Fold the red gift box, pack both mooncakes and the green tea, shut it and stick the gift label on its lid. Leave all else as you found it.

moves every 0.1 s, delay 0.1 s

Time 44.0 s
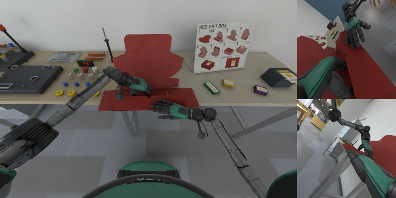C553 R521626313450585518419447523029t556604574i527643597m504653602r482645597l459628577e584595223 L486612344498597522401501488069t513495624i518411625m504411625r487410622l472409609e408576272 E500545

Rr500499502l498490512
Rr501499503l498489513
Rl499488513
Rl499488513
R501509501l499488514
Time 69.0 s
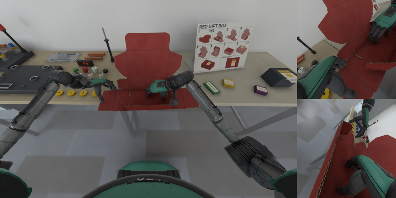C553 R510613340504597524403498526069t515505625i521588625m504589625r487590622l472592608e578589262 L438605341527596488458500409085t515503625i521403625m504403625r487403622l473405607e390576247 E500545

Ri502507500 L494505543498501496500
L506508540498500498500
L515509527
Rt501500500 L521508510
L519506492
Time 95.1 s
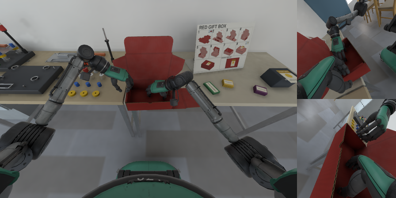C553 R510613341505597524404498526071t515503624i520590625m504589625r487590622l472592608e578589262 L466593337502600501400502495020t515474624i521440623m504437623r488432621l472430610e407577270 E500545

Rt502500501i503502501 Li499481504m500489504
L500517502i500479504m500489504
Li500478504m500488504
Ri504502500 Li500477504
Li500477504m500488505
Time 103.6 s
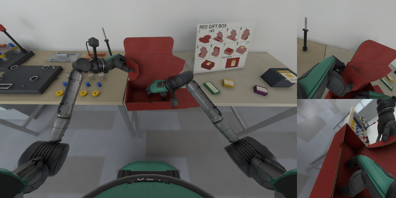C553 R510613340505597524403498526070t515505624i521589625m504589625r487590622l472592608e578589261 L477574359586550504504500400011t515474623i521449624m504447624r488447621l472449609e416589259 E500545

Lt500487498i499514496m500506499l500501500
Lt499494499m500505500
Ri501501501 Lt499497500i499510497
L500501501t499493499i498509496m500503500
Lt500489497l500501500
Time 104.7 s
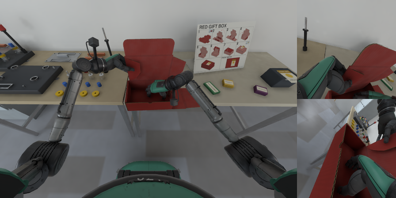C553 R510613340505597524403498526069t515505625i521589625m504589625r487590622l472592608e578589262 L477574359586550504504501400003t514472624i519455624m503454625r488448621l473451609e416589260 E500545

Lt499487497i500509496l500501500
Rt503499499 Lt500485496m501506497
Lt500483496i500510496
Rt503498499 Lt500482495i500511495m501507496r500501500
Ri502502500
Rt502499500 Lm502507496
Rt502499501
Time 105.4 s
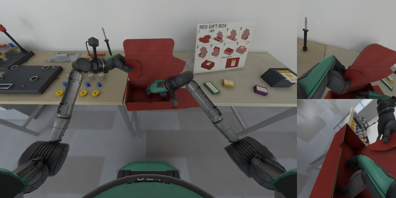C553 R510613340504597524403498526070t515504624i521589625m504589625r487590622l472592608e578589261 L477574359586550504504501400002t514472624i520455624m503454624r488449621l473452609e416589260 E500545

Lt499482495i499509496r500501500
hold
hold
Ri502502501
hold
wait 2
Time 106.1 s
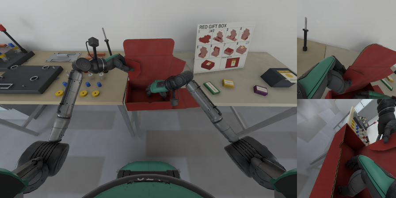C553 R510613340504597524403498526070t515505625i521589626m504589625r487590622l472592608e578589261 L477574359586550504504500400002t514472624i520455624m504454625r488450621l473452609e416589260 E500545

Rt500504500i500498500m500495500r500495500l500495501 Lt499491498i500504498m500504498
Lt500501500i500499500m500501500
Lm500499500r500499500l500499500
Rt501505500i501496500 Lt500501500i500498501m500498500r500498500l500498500
Lt500501500i500494502m500497500r500497500l500497500
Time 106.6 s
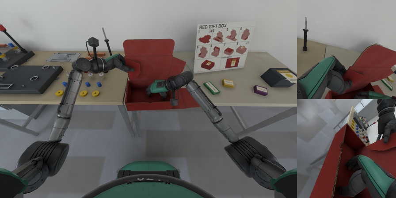C553 R510613340504597524403498526067t514505624i520589625m504584625r487585622l472587609e578589261 L477574359586550504504500400006t514475624i520455624m504453625r488449621l473451609e416589260 E500545

Rt501508500i501497500m500498500 Lt500501499i500495501m500497500r500496500l500496500
Rt502523498i501489500m500494499 Lt500505499i500486501m500488500r500488500l499488500
Rt503535495i500482500m500491499 Lt501510499i500474499m500484500r500483501l499483500
Rt503529496i500482499m500494499 Lt501516500i501469497m500481501r500480501l500476500
Rt501508499i501486500m500499500 Lt502521499i501476499m500482500r500481500l500480501
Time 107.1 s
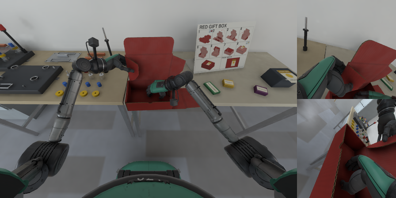C553 R509613340504597524403497526032t516534621i519585625m504576624r487585622l472587609e578589261 L477574359586550503504500400040t514487624i520429624m504435625r488430622l472431610e416589259 E500545

Rt499475503i502498500m500508501r500499500 Lt502524498i501483501m500482500r500487500l499480500
Rt499474504i502503501 Lt503521497i501490501m500482500r500486500l501489499
Rt499480502i502504501 Lt502513498i500494501m500487500r500491500
Rt501484501i502503501 Lt502504500l501496499
R500501501500500500500t501486500 Lt500493502
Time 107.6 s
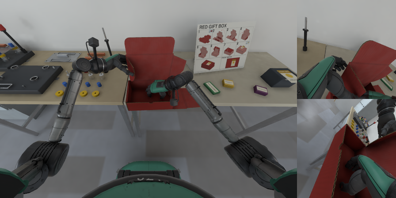C553 R509613340504597524403498526055t514513624i520583625m504584625r487584622l472587609e578589261 L477574359586550504504500400088t517514621i521410625m504412625r488411622l473411609e416589259 E500545

Rt502489500i503503501 Lt499489503
Lt497489502
Rt501498500 Lt497491502
Rt500504500 Lt498493501
Rt500506500i501501500 Lt499495501
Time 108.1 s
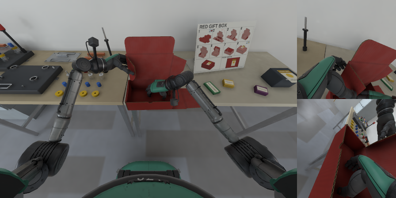C553 R509612340504597525403497526066t515504624i522585626m504584625r487584622l472587609e578589261 L477574359586550503504500400076t514502624i521410625m504411625r488410622l473409608e416589259 E500545

hold
Ri500501499
R501505499499500498500t500502500 L499500499t500499500
R502511499498500497500t500502500 L497500497t501500500
R502513499498500497500t500502500i500499500 L495500496500499500500t501501500
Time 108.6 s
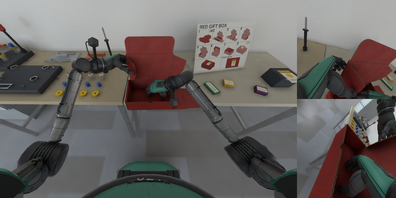C553 R509613340505597524403498526062t515508624i521586625m504584625r487584622l472587609e578589261 L476574358586550504504500400074t514500625i521410625m504411625r488410622l473409608e416589259 E500545

R502513499 L494500497t501502500
Rt501502501i501498501 L493501499t501502500
L491501499t500502500
Ri502497501 L489501499
Rt502503500i502497501 L487501500
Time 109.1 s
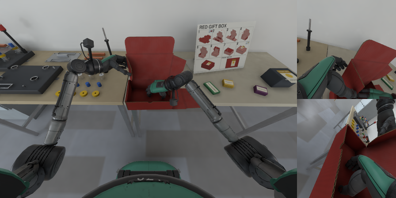C553 R509613340505597524403499526062t514509625i520586625m504584625r487584622l472587609e578589262 L472574357586550504505501400077t515503625i521410625m504411625r488410622l473409608e413589257 E500545

R503505500 L484501501
R504493501i502496501 L480502502t500499500
R506476500498501499500i502495501 L472501503t500497500
R507459498499502500500t500499500 L464500502t500496500
R510453495497502503500i499501500 L466499494501503503500t500496500
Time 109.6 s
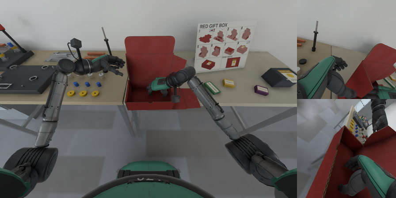C553 R512604339506597522404500527057t515511624i522582626m504584625r487584622l472587609e579586263 L459574357586550504505500400074t515500625i521410625m504411625r488410622l473409608e408587254 E500545

R514456493495502506500 L476500485502508509500t500496499
R524465494494502508500t500499500 L486500479503511513500
R537477497493500509500 L491501477504511515500
R548486499493499510500 L494502477505511514500
R554491499494499510500e519497486 L496501478505512514500
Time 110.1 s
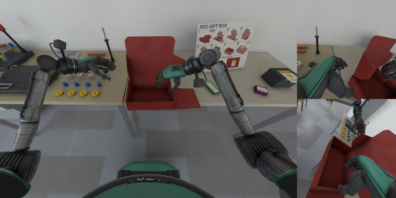C553 R526588337492599512405489529059t515510625i521584626m504584625r487584622l472587609e587583263 L450575346574567494487506401070t515496624i521410625m504411625r488410622l473409608e400583250 E500545

R553495498494498510500e516499486 L498501479505512514500
R550498497494498511500 L499502479505511514500
R546503495496497512500 L501503479505511513500
R542509492499496514500 L502503479505511513500
R538514489502495515500 L504503479505511512500
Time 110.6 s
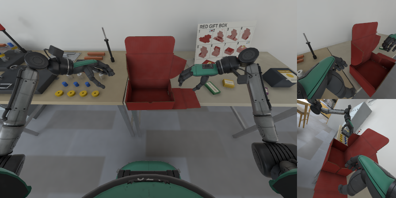C553 R549587335473596505408473527059t515510625i521584626m504584625r487584622l472587609e593582257 L449576336555583489468509406070t515496624i521410625m504411625r488410622l473409608e395580248 E500545

R535518487504495516500 L506503479505511512500
R530521486505494516500 L511504478507511512500
R526524486506494516500 L519504477509510512500
R518519489505495512500 L526504477510510512500
R508509495503497506500 L531505479511510511500
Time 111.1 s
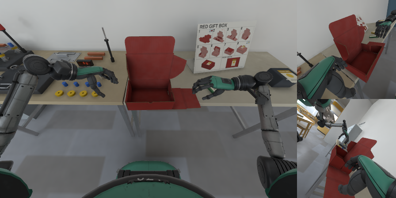C553 R565597328445583509418444514059t515510625i521584626m504584625r487584622l472587609e593587246 L456579324531595493447512416070t515496624i521410625m504411625r488410622l473409608e390577243 E500545

R501502499 L532505484511510511500
L532506490510510511500
L531505496509510511500
L530506501508511511500
L530506505508512510500
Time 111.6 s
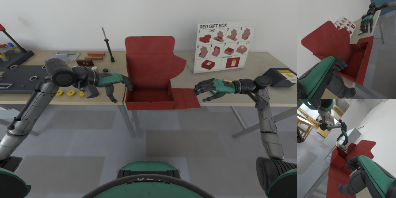C553 R565597328444582509419443513059t515510625i521584626m504584625r487584622l472587609e593587246 L472583320511599507429512430070t515496624i521410625m504411625r488410622l473409608e394578251 E500545

L530506510508512510500
L530507514508512511500
L530507518507513511500
L522505515505510508500
L511502508
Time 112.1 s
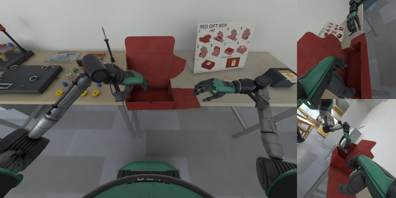C553 R565597328444582509419443513059t515510625i521584626m504584625r487584622l472587609e593587246 L486586327495598518415505448070t515496624i521410625m504411625r488410622l473409608e405578266 E500545

L502500502501501500500
hold
hold
R505503489502504503500 L501510506501503501500
R513509472505509508500 L502526517501508503500
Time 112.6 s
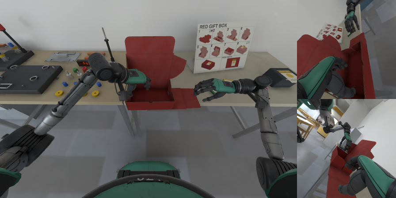C553 R566598326443581511420442514059t515510625i521584626m504584625r487584622l472587609e593588244 L486588329495598519413505451070t515496624i521410625m504411625r488410622l473409608e406578266 E500545

R518516461507512512500 L503537523501511504500
R517521461508512513500 L503539523502511504500
R513526467509511513500 L503536518502509503500
R509531474509510512500 L502531512501506502500
R505537482509509512500 L500525507501503501500
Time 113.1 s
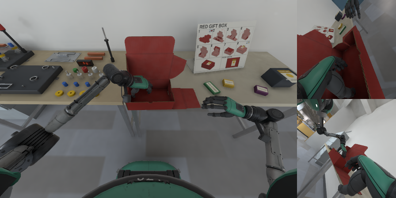C553 R573607311433566533436425518059t515510625i521584626m504584625r487584622l472587609e585595223 L488605339492597522406500465070t515496624i521410625m504411625r488410622l473409608e409579267 E500545

R502541490509507511500 L500521502
R498545497510504509500 L500517500
R495548504510502508500 L500513500
R493537514508501506500 L499511500
R494518527 Lt501500501i501499500
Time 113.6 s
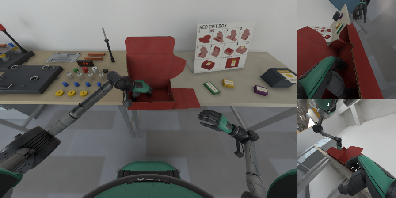C553 R572630310426545550453412509059t515510625i521584626m504584625r487584622l472587609e575599228 L488612341493597524406501467070t514496624i520412625m504411625r488410622l473409608e409581266 E500545

R496503532 Li502499500
R497497528 Lt501499501
R498491518r500501500 L498511500i502498500
R499483510 Li502498500
R500478506 Lt501499500i503497500
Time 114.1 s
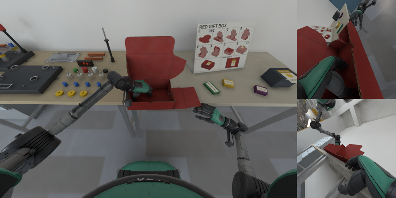C553 R571627321426545550453412508059t515510625i521584626m504584625r487585622l472587609e576598236 L488612340492597524406501466070t514496624i520412625m504411625r488410622l473409608e410581266 E500545

R500479506
R501482512500498500500 Lt502499500
R501484520500495499500 Li503497501
R499480521499492498500
R496473514497491497500
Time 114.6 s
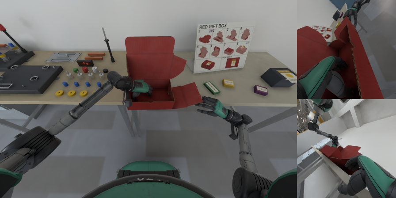C553 R571617328424546545451413505059t515510625i521584626m504584625r487585622l472587609e579596241 L488612341493597524406501466070t515496624i521412626m504411625r488410622l473409608e409581266 E500545

R493468508496491496500
R491466508496490496500m499501500 Lt501498501
R488467511494488496500
R485469515492487496500 Li502496500
R481473516491487495500m500502500
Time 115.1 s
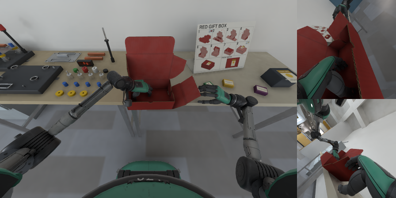C553 R566602331420554528445417503059t516510625i521584626m504584625r487585622l472587609e582593247 L488612341493597524406501466069t515496625i521412626m504411625r488410622l473409608e409581266 E500545

R477475517491487495500e511483527 Lt500499500i501497500
R475478515492487496500e510482525 Lt500495500i500501500m500501500
R474482513494489497500 Lt500491500i500504500m500503500
R472486510496492497500 Lt501489500i500505500
R471490507498495497500 Lt501490500i501504500
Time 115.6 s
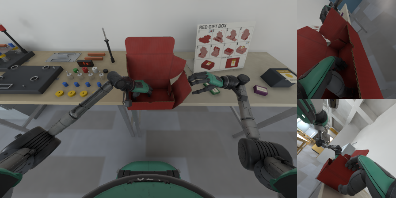C553 R552590337421562501438421501057t516510625i521583626m504580625r487585622l472587609e584585262 L488612341493597524406501466064t513494625i519415625m504413625r488410622l473409608e409581266 E500545

R469493505500497498500m500506501 Lt502494500i502500500m501500500
R468495503501498498500i500502499m500508501 Lt502498500i502495500m500499500
R467498502501499497500m500510501 Lt503500500i502492501m500498500
R468503501500499496500i500503500m500510501 Lt503501500
R471509500500500496500i500503500 Lt504502500
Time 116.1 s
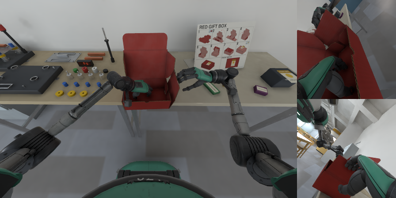C553 R537588338424565498435424498060t516510625i521584625m504586625r487585622l472587609e579587264 L488612341493597524406502467060t512491624i519418625m504412625r488410622l473409608e409581266 E500545

R474514500500500496500i500501500 Li502494500
R479518501500500495500 Lt503503500
R482524501500500494500i500499501m500502501 Lm500499500
R487522501500500490500i500499500m500499501 Lt503503501i502493501
R492517501500501485500m500495501
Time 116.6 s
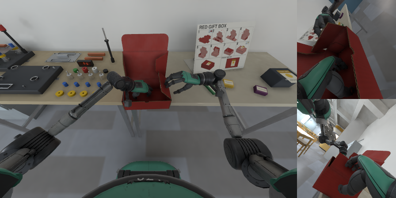C553 R528596338430572498428430498065t516510625i521586625m504592626r487585622l472587609e576589263 L488612341493597524406502467061t512491624i519418625m504411625r488410622l473409608e409581266 E500545

R497510501500501486500m500494500
Rm500493500
Ri500498501m500493500
R501502502500500499500i500498501m500493500 Li502493500
Rm500494499
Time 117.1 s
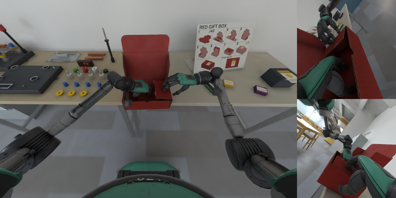C553 R527598338439580499420439498061t515510625i521584626m504587626r487585622l472587609e578588263 L488612341493597524406501467061t512491625i519418625m504411625r488410622l473409608e409581266 E500545

Rm500494499
hold
Ri500499499
Ri500500499l501500500
hold
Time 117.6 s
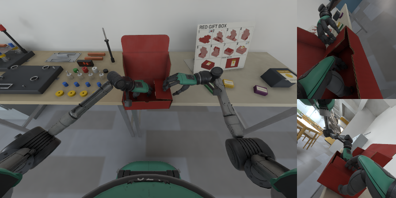C553 R527598338440580499420440498059t515510625i521583625m504584625r487585622l472587609e578588263 L488612341493597524406501467061t512491625i519418625m504411625r488410622l473409608e409581266 E500545

hold
R498501503499500501500i500501500
R496499505499499502500l499500500
R494499505500499502500m499497499
R493500505500499501500
